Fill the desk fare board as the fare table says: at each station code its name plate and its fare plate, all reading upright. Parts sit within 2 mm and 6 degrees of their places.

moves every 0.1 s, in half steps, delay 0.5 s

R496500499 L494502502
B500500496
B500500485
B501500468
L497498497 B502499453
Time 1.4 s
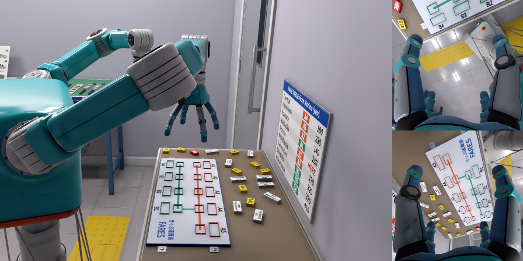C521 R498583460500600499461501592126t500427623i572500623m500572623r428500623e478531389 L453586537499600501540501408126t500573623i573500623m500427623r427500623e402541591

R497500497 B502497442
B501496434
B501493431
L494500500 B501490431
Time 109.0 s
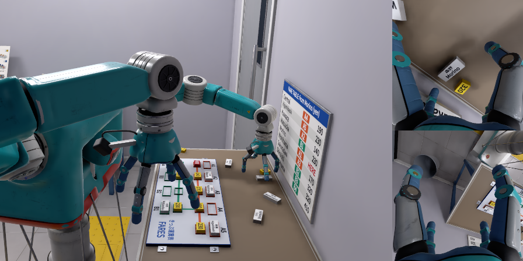C521 R482583376500600500533500594126t500427623i572500623m500572623r428500623e421538331 L563647527500600500400500495107t500560623i596500609m500440623r406500610e495578559

L494494500
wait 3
L490510501
L490524501
L492526500
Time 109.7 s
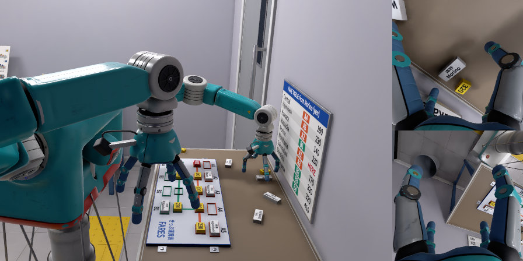C521 R482583376500600500533500594126t500427623i572500623m500572623r428500623e421538331 L564647527500600500400500495107t500560623i596500609m500440623r406500610e495577559

L492520502
L490516503
L490512501t500496500m500504500r498500498
L492504500t500488500m500512500
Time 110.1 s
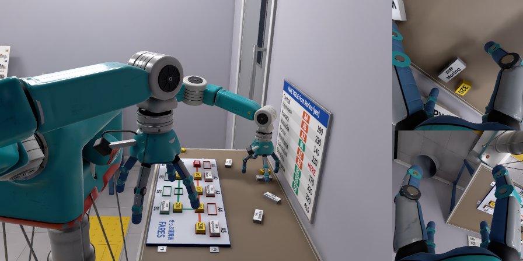C521 R482583376500600500533500594126t500427623i572500623m500572623r428500623e421538331 L563650526500600500400500495107t500560623i596500609m500440623r406500610e495579558

Lm500512500
Lt500492500m500512500
Lt500496500m500512500
Lt500496500m500512500
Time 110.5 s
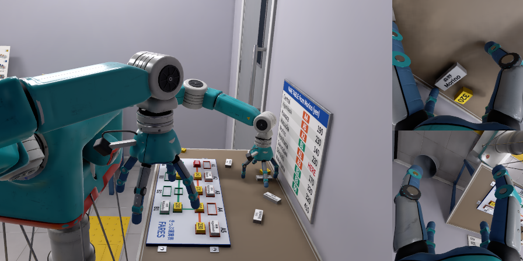C521 R482583376500600500533500594126t500427623i572500623m500572623r428500623e421538331 L563654527500600500400500495106t500560623i596500609m500440623r406500610e495581558

Lt500495500m500512500
Lt500493500m500512500
Lt500489500m500505500
Lt500488500m500506500
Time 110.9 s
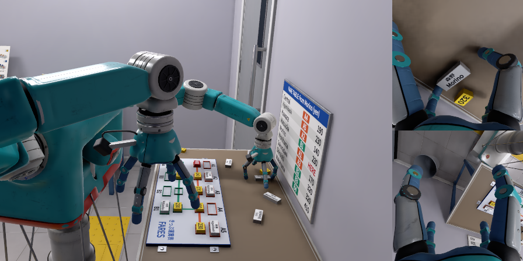C521 R482583376500600500533500594126t500427623i572500623m500572623r428500623e421538331 L564654527500600500400500495080t500548623i596500609m500455623r406500611e495582558

Lt500494500m500502500
Lt500500499i498500502m500506498r499500499
Li496500503m500507498r500500499
L492488500t500499499m500508498r501500500
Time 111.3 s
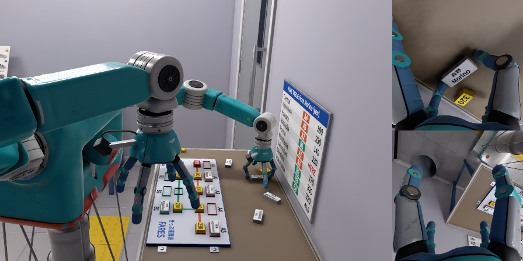C521 R482583376500600500533500594126t500427623i572500623m500572623r428500623e421538331 L564654527500600500400500495059t500540623i596500609m500467623r406500611e495582558

L492480500t500497499m500505499
L488466502500498500500i498500502m500504500
L483458505500492500500
L472458512500480500500
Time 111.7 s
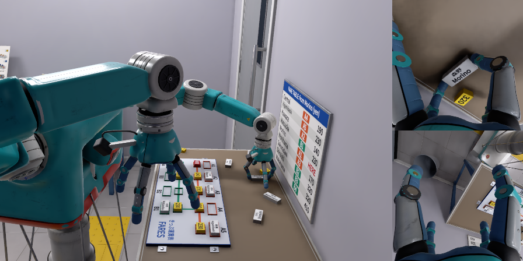C521 R482583376500600500533500594126t500427623i572500623m500572623r428500623e421538331 L564654527500600500400500495056t500538623i595500610m500469623r407500611e495582558

L456466520500464500500
L437480527499446498500t500497500i501500499r497500497
L423492536499432498500
L412498541500426500500
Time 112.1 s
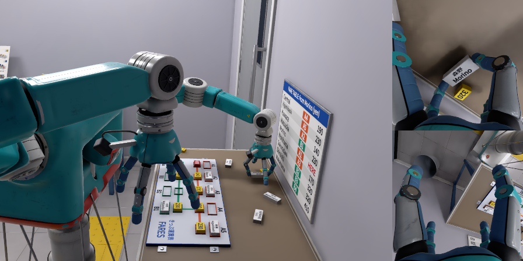C521 R482583376500600500533500594126t500427623i572500623m500572623r428500623e421538331 L563648527500600500400500492055t500538623i592500612m500469623r411500614e495578560

L410498542500422500500i499500500
L410500542498420501500e464488546
L410500542499420502500e463488543
L412502541499422502500e465490536
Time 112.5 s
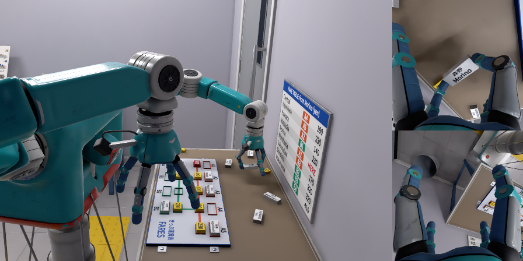C521 R482583376499600500533500594126t500427623i572500623m500572623r428500623e421538331 L551644533501600500410500457055t500538623i591500613m500469624r411500615e488573575

L416506540500426500500
L428506532500436500500
L443506526500450500500
L463506517501470502500
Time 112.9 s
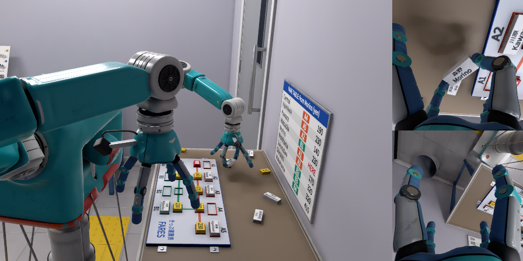C521 R482583376500600500533500594126t500427623i572500623m500572623r428500623e421538331 L532644542501600500449500414055t500538623i590500613m500469624r411500615e477567590

L481504508501486502500
L492500502500494500500
hold
hold
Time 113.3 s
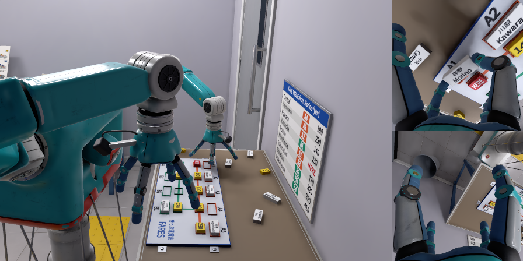C521 R482583376500600500533500594126t500427623i572500623m500572623r428500623e421538331 L517646549501600500494500400055t500538623i590500613m500469624r411500615e466564599

hold
hold
L497500505500498500500
L496502507500496500500
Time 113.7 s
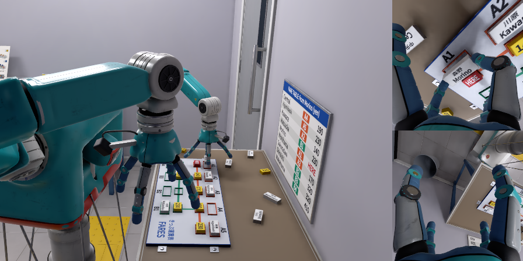C521 R482583376500600500533500594126t500427623i572500623m500572623r428500623e421538331 L515646550500600500501500400055t500538623i590500613m500469624r411500615e464564600

L496506507500496500500
L497510505
L497512503
L496512501
L496510499
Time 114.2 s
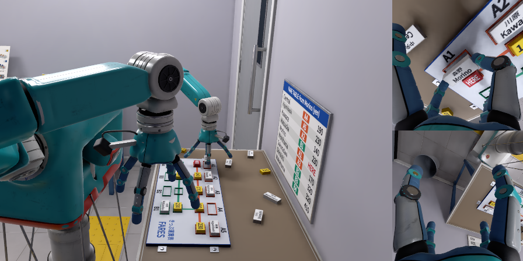C521 R482583376500600500533500594126t500427623i572500623m500572623r428500623e421538331 L515647551500600500502500400055t500538623i590500613m500469624r411500615e464564600

L498508499
L498504501
Lt500498500i500500501m500504499r497500498
Lt500499500m500501500r499500499
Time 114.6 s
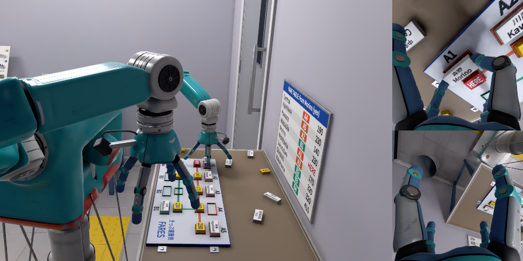C521 R482583376500600500533500594126t500427623i572500623m500572623r428500623e421538331 L515650551500600500503500400055t500538623i590500613m500469624r411500615e464566600

Lt500501500i499500500m500499500r499500500
Lt500502500i501500498m500497500
Lt500503500i500500499m500496500r501500501
Lt500504500i501500499m500495500
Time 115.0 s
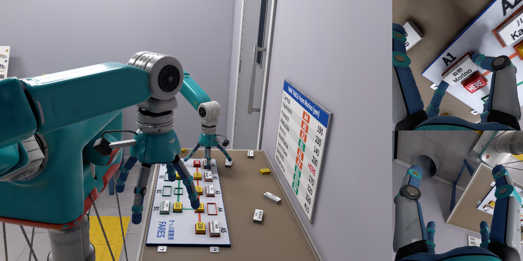C521 R482583376500600500533500594126t500427623i572500623m500572623r428500623e421538331 L515651551500600500503500400055t500538623i591500613m500469624r411500615e465566600

Lt500506500i504500497m500489500r496500497
Lt500503500i505500496r495500496
Lt500501500
Lt500499500r496500497
